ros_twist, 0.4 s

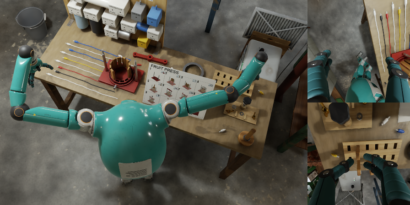R 253 -777 177, 0 0 -100, 49 87 1, 22, tips 0 -20 145, 12 19 147, -12 19 147. L 361 469 315, 1 0 -100, 64 -77 1, 126, tips 0 75 145, 12 -74 147, -12 -74 147. Base. Camera -593 0 1771, 43 -9 -90, -15 -99 3

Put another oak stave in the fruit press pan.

right_twist: {linear: {x: -0.001, y: -0.001, z: -0.031}, angular: {x: 0.01, y: 0.00, z: 0.00}}
right_gripper: {position: 0.022}
right_thumb: {thumb_x: 0.000, thumb_y: 0.000, thumb_z: 0.000}
right_index: {index_x: 0.000, index_y: 0.000, index_z: 0.000}
right_middle: {middle_x: 0.000, middle_y: 0.000, middle_z: 0.000}
left_twist: {linear: {x: 0.000, y: 0.000, z: 0.000}, angular: {x: 0.00, y: 0.00, z: 0.00}}
left_gripper: {position: 0.126}
left_thumb: {thumb_x: 0.000, thumb_y: 0.000, thumb_z: 0.000}
left_index: {index_x: 0.000, index_y: 0.000, index_z: 0.000}
left_middle: {middle_x: 0.000, middle_y: 0.000, middle_z: 0.000}
cmd_vel: {linear: {x: 0.000, y: 0.000}, angular: {z: 0.000}}
